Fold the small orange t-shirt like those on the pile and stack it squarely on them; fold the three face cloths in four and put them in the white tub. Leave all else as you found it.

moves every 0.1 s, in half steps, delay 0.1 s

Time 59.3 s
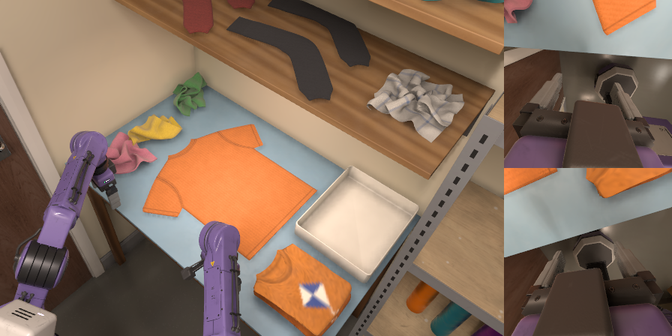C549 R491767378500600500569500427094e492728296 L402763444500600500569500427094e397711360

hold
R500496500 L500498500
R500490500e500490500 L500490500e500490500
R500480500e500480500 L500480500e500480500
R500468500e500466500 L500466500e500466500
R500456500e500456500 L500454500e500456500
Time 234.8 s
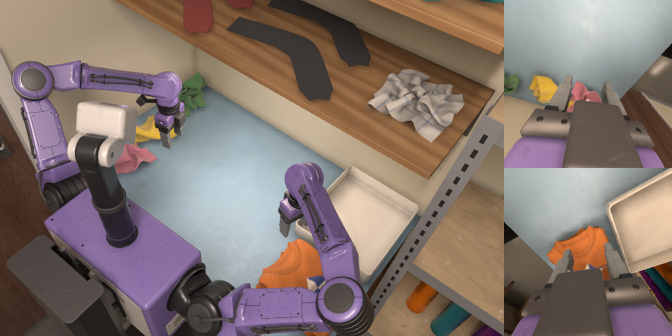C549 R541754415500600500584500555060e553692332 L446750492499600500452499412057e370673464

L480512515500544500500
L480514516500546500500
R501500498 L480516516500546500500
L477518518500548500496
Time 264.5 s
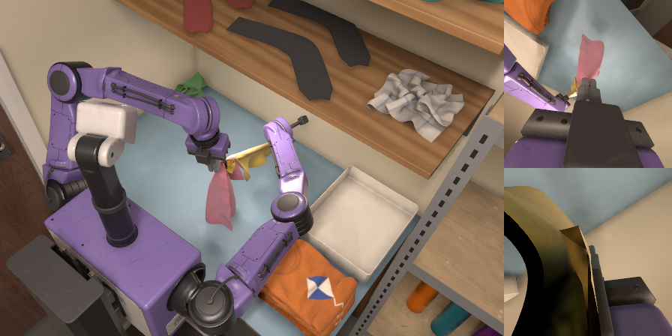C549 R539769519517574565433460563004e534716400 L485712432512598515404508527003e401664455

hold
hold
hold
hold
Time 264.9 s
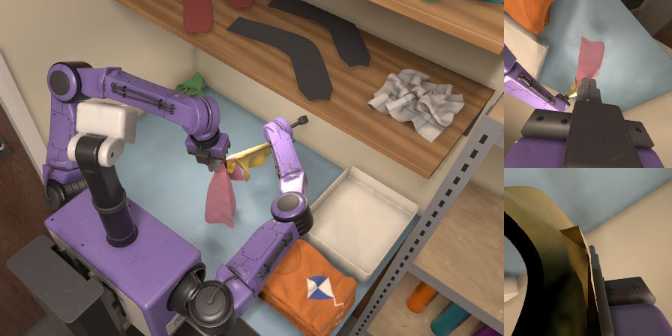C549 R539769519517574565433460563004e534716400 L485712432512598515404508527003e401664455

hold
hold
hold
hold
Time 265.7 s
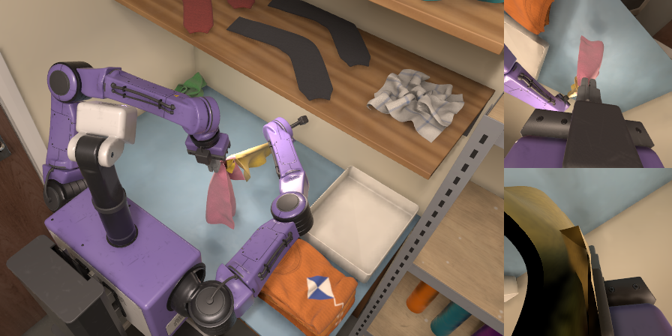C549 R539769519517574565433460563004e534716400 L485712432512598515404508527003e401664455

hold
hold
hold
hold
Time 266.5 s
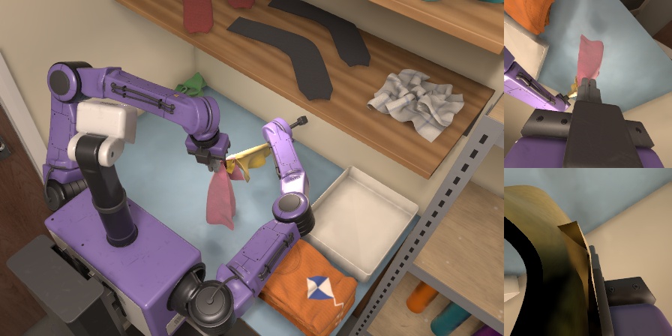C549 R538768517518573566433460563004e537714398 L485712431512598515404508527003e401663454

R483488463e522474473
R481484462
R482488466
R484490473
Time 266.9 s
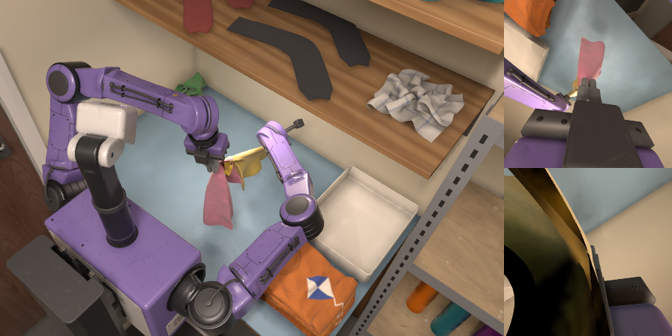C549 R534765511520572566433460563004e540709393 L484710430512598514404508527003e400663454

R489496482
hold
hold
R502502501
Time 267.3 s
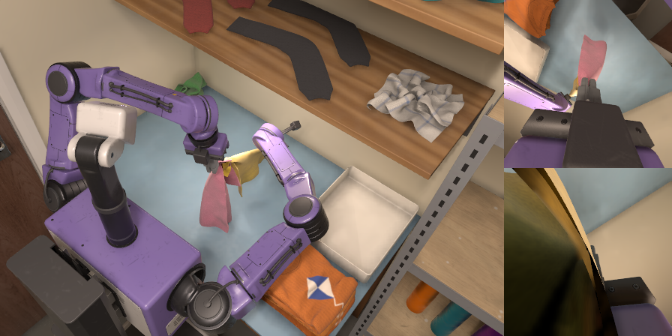C549 R532764508520572566434460563004e541707392 L484710429511598513404508526003e400663454

hold
hold
hold
R494494487
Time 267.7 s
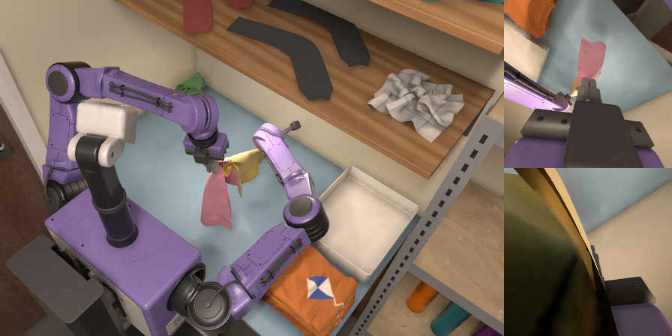C549 R532764508520572566434460563004e541707392 L484710429511598513404507526003e400663454

R485484474
R477474461
R473472455
R470470452e515474469
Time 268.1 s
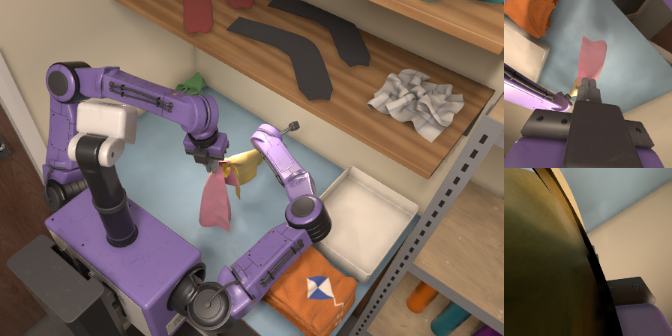C549 R530761504521572567433460563004e543703388 L484710429511599513404508526003e400663454

R471472454
R478480465
hold
hold
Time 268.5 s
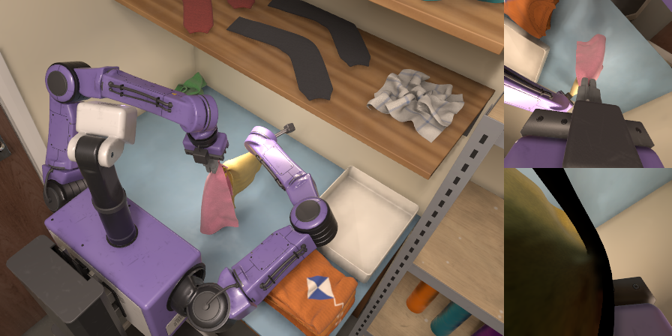C549 R526757498521572567434461563004e544700384 L484710429511599513404508526003e400663454

hold
hold
hold
hold
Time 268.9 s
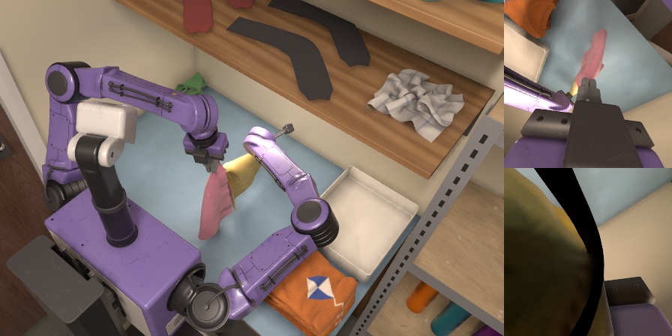C549 R526757497521572566434461564004e544700384 L484710429511599513404508526003e400663454

hold
hold
hold
hold
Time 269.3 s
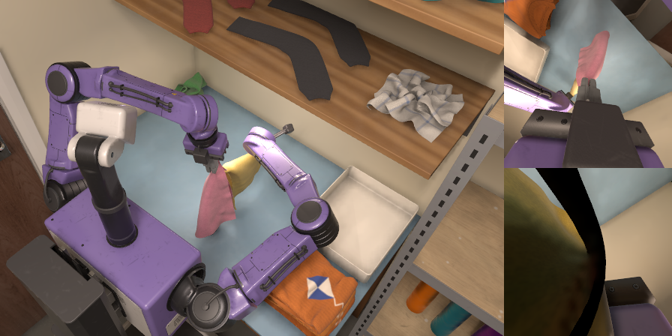C549 R526757497521572566434461564004e544700384 L484710429511599513404508526003e400663454

hold
hold
hold
hold
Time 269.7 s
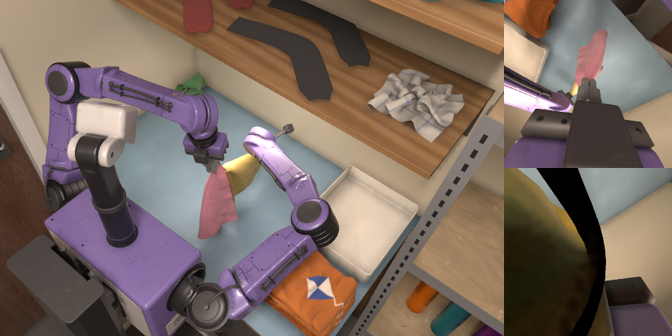C549 R526757497521572566434461564004e544700384 L484710429511599513404508526003e400663454

hold
hold
hold
hold
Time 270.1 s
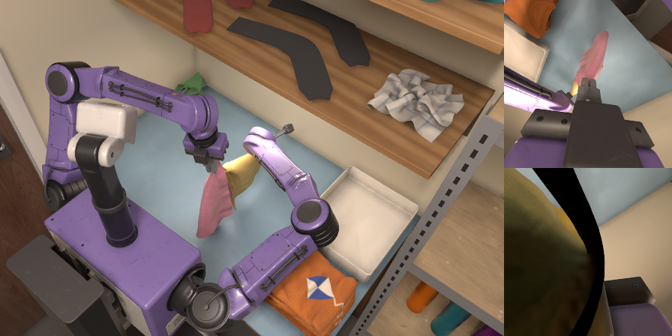C549 R526757497521572566434461564004e544700384 L484710429511599513404508526003e400663454

hold
hold
hold
hold
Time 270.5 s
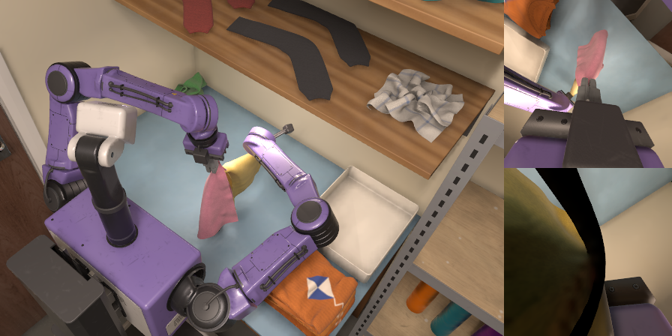C549 R526757497521572566434461564004e544700384 L484710429511599513404508526003e400663454

hold
hold
hold
hold
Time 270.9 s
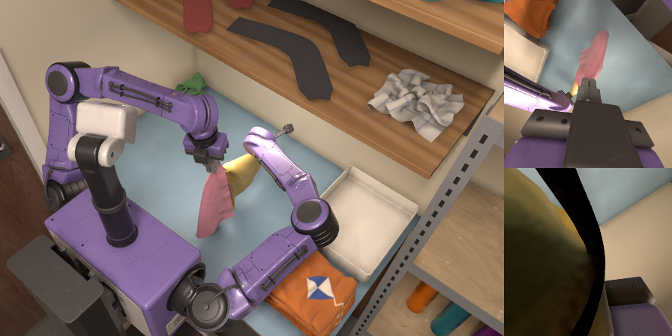C549 R526757497521572566434461564004e544700384 L484710429511599513404508526003e400663454

hold
hold
hold
hold
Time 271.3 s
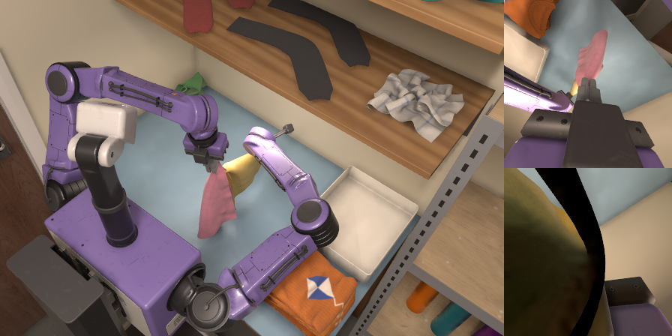C549 R526757497521572566434461564004e544700384 L484710429511599513404508526003e400663454

hold
hold
hold
hold
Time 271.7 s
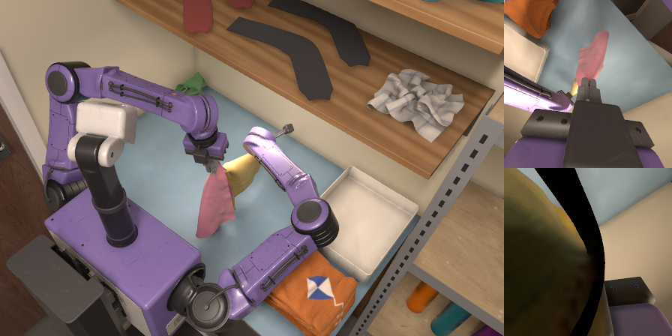C549 R526757497521572566434461564004e544700384 L484710429511599513404508526003e400663454

hold
hold
hold
hold
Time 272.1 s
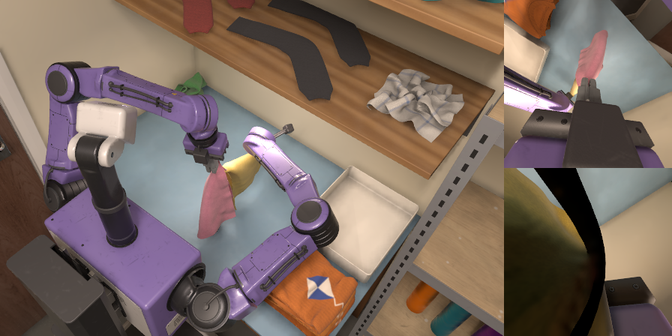C549 R526757497521572566434461564004e544700384 L484710429511599513404508526003e400663454

hold
hold
hold
hold
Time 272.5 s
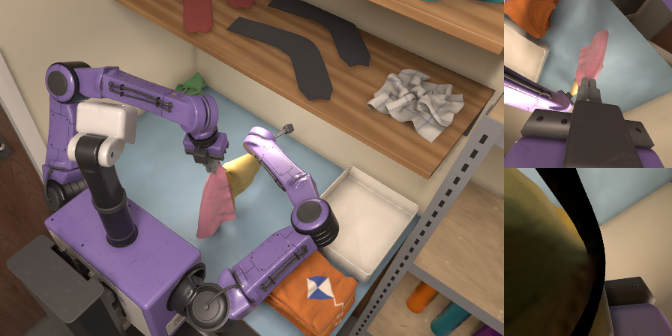C549 R526757497521572566434461564004e544700384 L484710429511599513404508526003e400663454

hold
hold
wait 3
R503500497499502502500 L499500502500502500500
R508502490497504503500 L497500503502506501500
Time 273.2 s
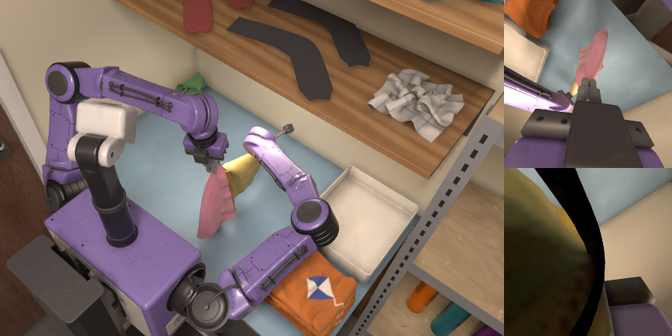C549 R526757497521572566434461564004e544700384 L484710429511599513404508526003e400663454

R515504480494506506500 L494500506501516503500
R522508467490510511500 L491500509503524503500
R525510456487512515500 L487498515503532505500
R529512446485514518500 L484500518503538505500
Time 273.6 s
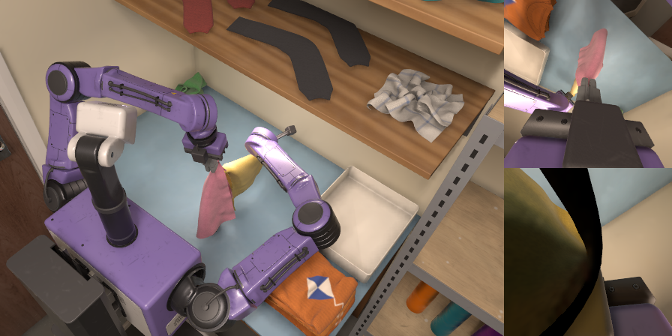C549 R528758494520575563438460567004e546699381 L483710430511599513406506535003e399664456

R529514440483516520500 L483500520502542507500
R525516437482516521500e523504461 L483500520504544508500
R519516437482518521500 L485500520504544508500
R515516437482518521500 L485500520504546508500
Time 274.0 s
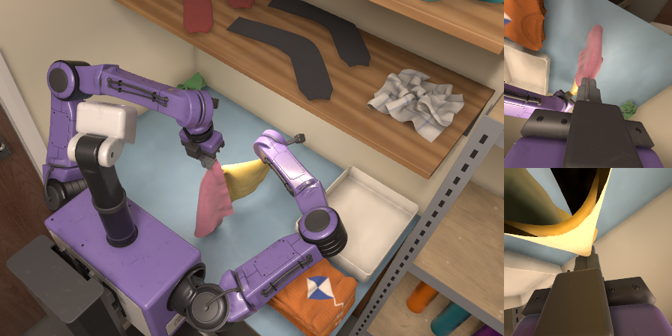C549 R532760485517582555447460575004e550699375 L480710433511599512416503555003e398667461

R510518440482518521500 L485500520504546508500e497526533
R505518441482516521500 L482500521504546508500
R500518443482516521500 L482500521504544508500
R493518445482518521500 L484500522504544508500
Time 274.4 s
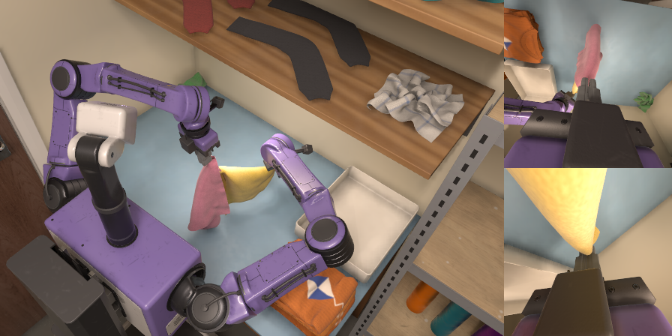C549 R534763475512588546459462583004e552699370 L478710436510599511432498574003e397671465

R489518446482520521500 L484498522502544507500
R480518445482522521500 L484498524502546507500
R475520443482524521500e506498483 L483500526500544506500
R468520439482526523500e506498481 L483500526500546506500
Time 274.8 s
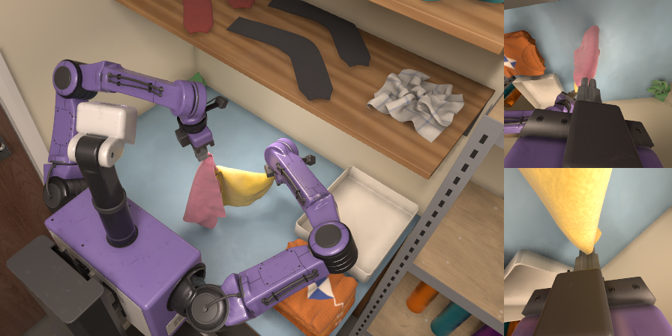C549 R532765467506593537473466590004e553698367 L475710440509599510452495588003e396675469

R463520435482528523500e507500479 L483500526500544506500
R460520432482528523500 L485500527500544506500
R456522428480528521500 L485500527500544506500
R455522428480526521500 L485500527500546506500
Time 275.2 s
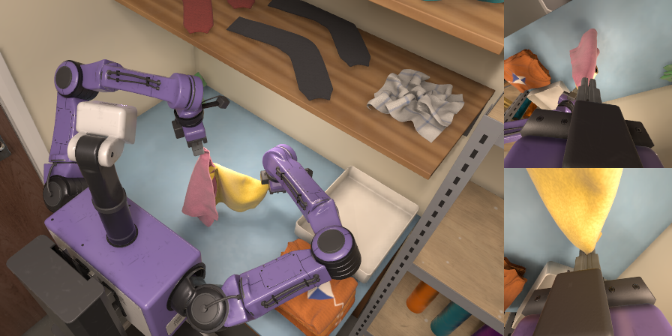C549 R527769456499596528490472596004e554698363 L473710444508599508474494596002e395679473

R454522430482526521500 L485500527500546506500
R453522432482526523500 L487500527502546507500
R454522436482528523500 L490500524500544506500e502526520
R455520440482528523500 L490498522500544506500
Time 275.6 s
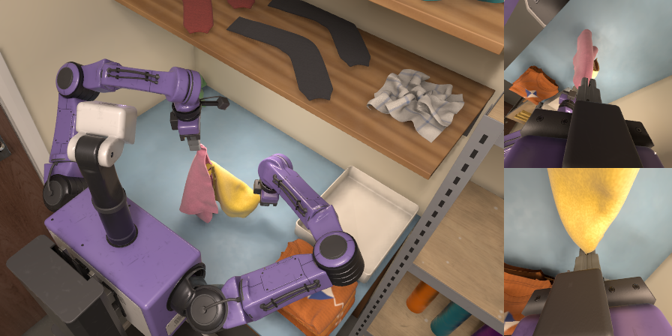C549 R520772446491598519506481598004e555697359 L471710448506600507499493600002e394682476

R455522447484524522500e508510482 L493500521500544506500
R455520453489520521500 L494500519500546506500
R455522459491518520500 L496500518498546506500
R453522465493518521500 L497500516499546504500
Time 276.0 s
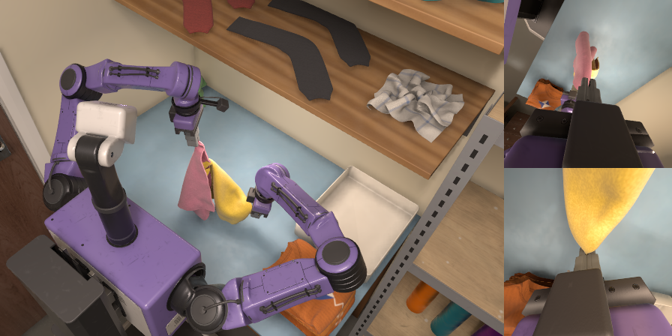C549 R513775437481597513521491597004e556698356 L469710452504600505523494597002e395686479

R449522470493518521500 L496500518497544503500
R446520473495518521500 L496500518497544503500
R442520478495518521500 L497498516499546504500
R440520484495516521500 L497500514499546504500
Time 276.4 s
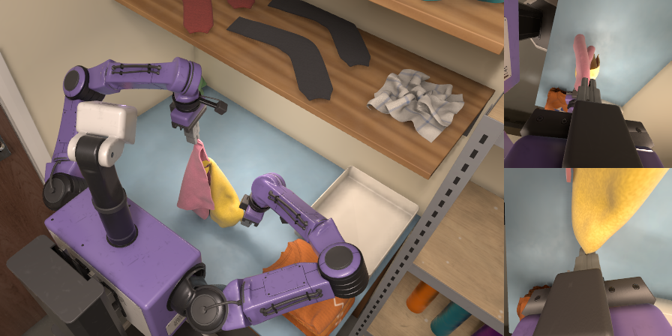C549 R505779433472595512531497595004e557700355 L469710454503600503546496589002e395689481

R439520488496516520500 L500498513499546504500
R437520492496516520500 L499500515498544506500
R441520495496516520500e503518518 L500500513499542504500
R446518499494516517500e502516520 L501500511499538504500
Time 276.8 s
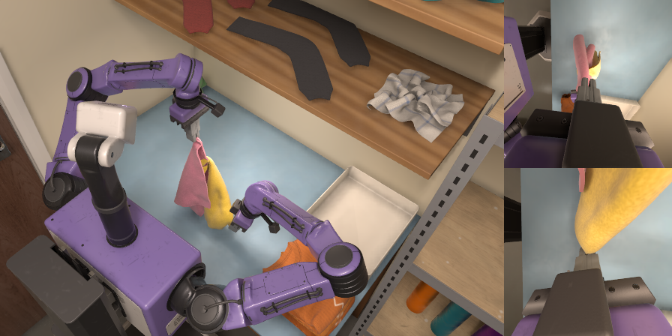C549 R495782431463592513539503592004e557702358 L469710457501600501566498575002e397691482

R458514499496512513500 L502500507497530501500
R470508501497508509500 L503500505499520502500
R481504500 L501500503499512502500
hold
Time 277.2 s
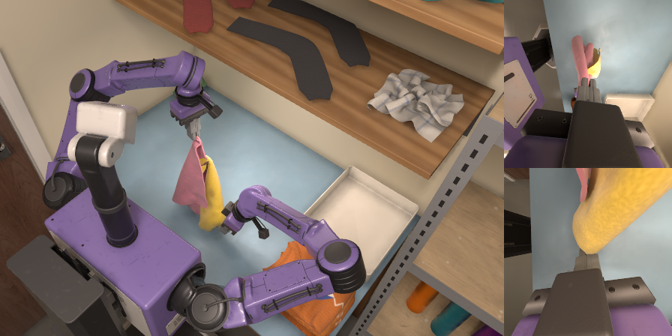C549 R489784430458590513544508589004e557703360 L469710458500600500577499563002e398692482

hold
hold
hold
R500500500500502500510
R500500500500502500505
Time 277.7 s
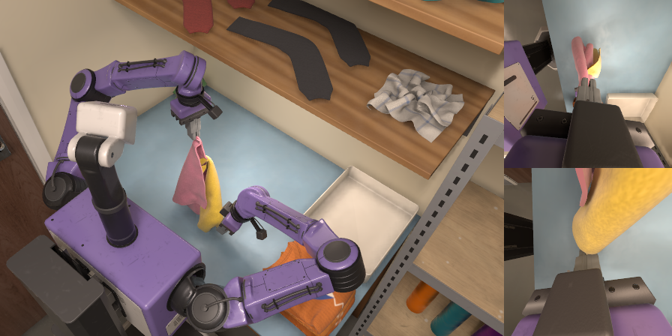C549 R488784430457589513544508589004e557703360 L469710458500600500578500562002e398692482

R500500500500500500518
hold
hold
hold
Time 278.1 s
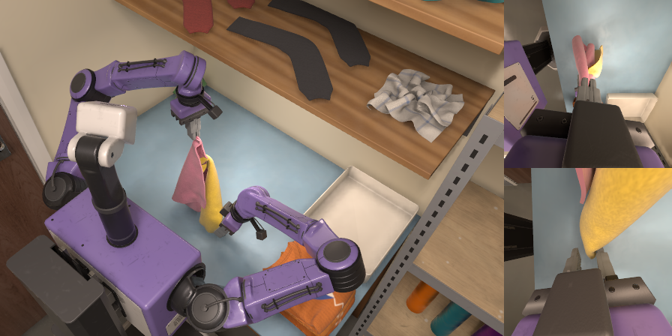C549 R488784430457589513544508589032e557703360 L469710458500600500578500562002e398692482

R510496495501498503509
R524488485504496506500
R547474472508492507506
R571458458511488510500
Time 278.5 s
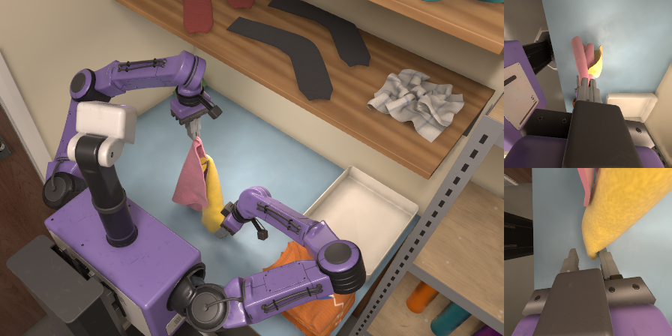C549 R490783429455589513543508590047e558705355 L469710458500600500578500562002e398692482

R578446461513484511503
R569442477513480513500
R552442501512474515500
R543444523512466515500
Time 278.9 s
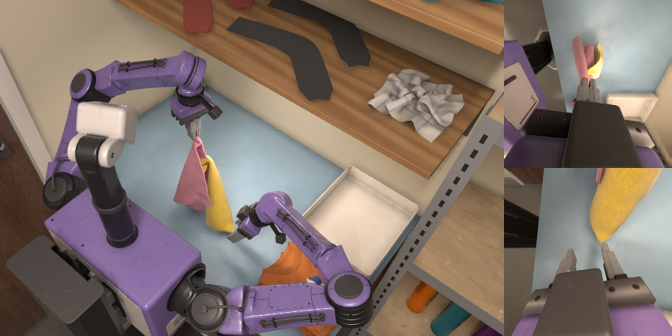C549 R501775424449585516535504593050e560709340 L469710458500600500578500562002e398692482

R539444541511460516500
R541444554511458516500
R541446560511460516500e501506568
R540450562512464515500
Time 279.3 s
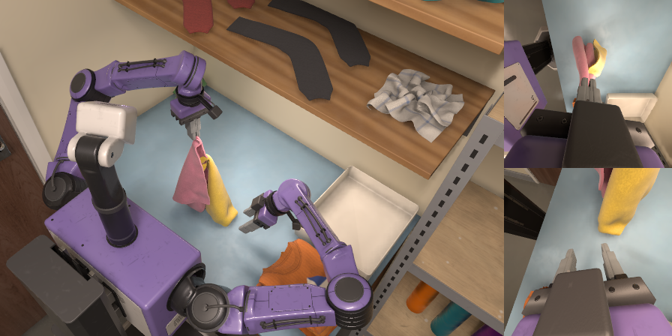C549 R508767430440579509515500599050e560709347 L469710458500600501578500562002e398692482

R534460556510470514500
R525470544508478509500
R515480530504484506500
R507488517503492503500
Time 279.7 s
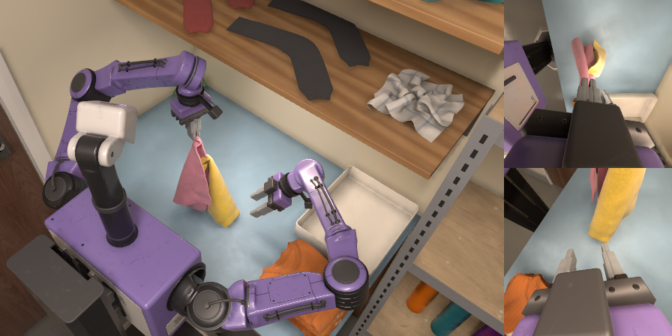C549 R513761439433575502499496600050e560710355 L469710458500600500578500562002e398692482

hold
hold
hold
hold
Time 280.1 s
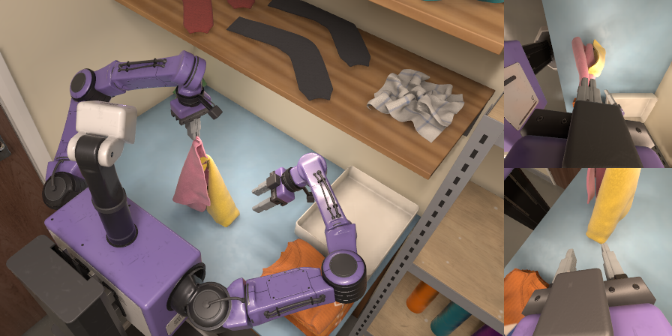C549 R513760440433574501497495600050e559710357 L469710458500600500578500562002e398692482

hold
hold
hold
hold
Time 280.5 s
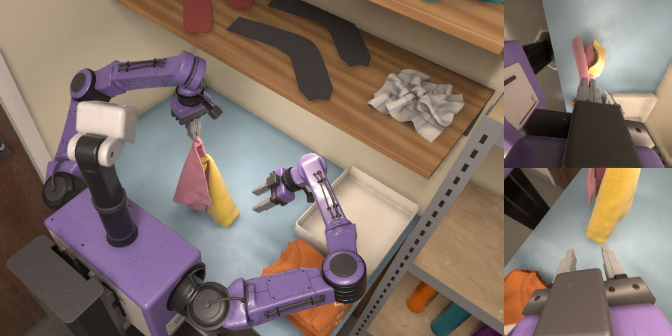C549 R513760440433574501497495600050e559710357 L469710458500600500578500562002e398692482

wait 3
R497498497499502502500 L498498499
R494496494499506504497
R487492487499514508500 L495496496500498500500
R479488480500522513496 L494496494498496499500
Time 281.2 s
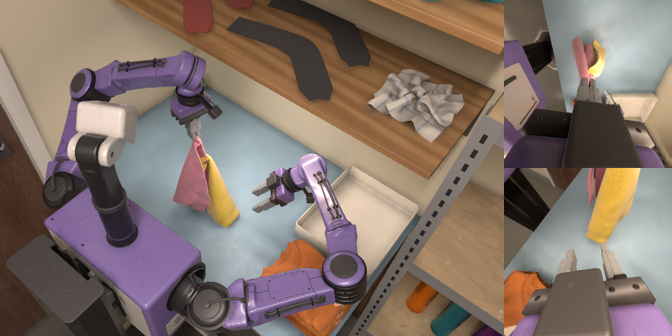C549 R513759440432573503500496600047e560710355 L469710458500600500578500562002e398692482

R471484473500530519500 L488494492498494499500
R465484467499534521497 L486494491500494500500
R457486465499538523500 L482492490500494500500
R453488465498538525500 L480492489500494500500
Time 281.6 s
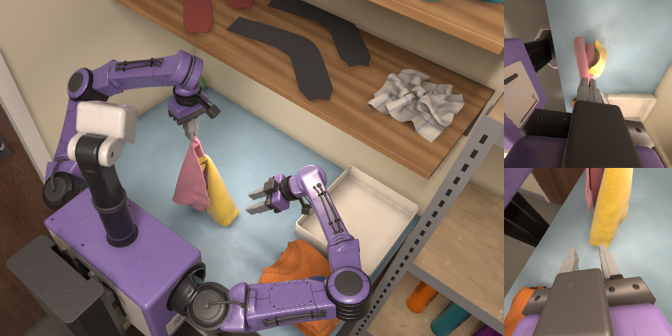C549 R508757435426566515517497598042e561712344 L467709457500600500576500565002e396691482

R448492466500538525500 L479492487498494499500
R443496468504536527496 L479492487500494500500
R430502475506534525500 L477492486500492500500
R420506482511530525500 L475490485500492500500
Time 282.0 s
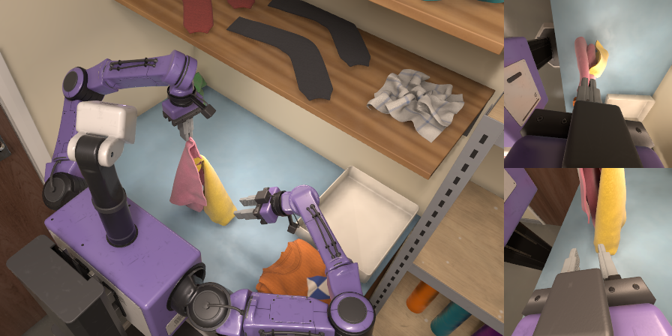C549 R499756430423555531537500593038e561716332 L464708455500600500574500568002e393690481

R413508490511528523500 L474490483
R415510497510524520500 L475490485500494500500e484496497
R429510499507520517500 L480492489
R449508500506514513500 L486494491
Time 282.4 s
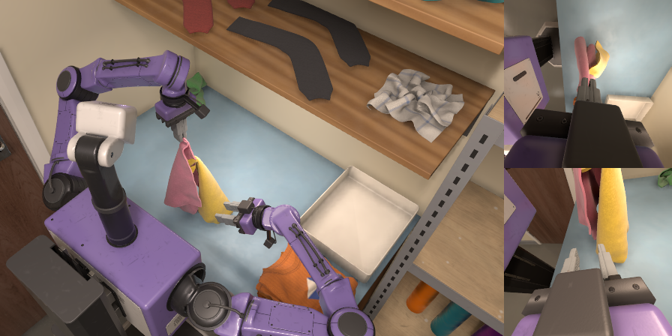C549 R486758429422544545550500587038e560719328 L460706452500600500571500570002e390689481

R471504499 L493496496499498502500
L497498497
hold
hold
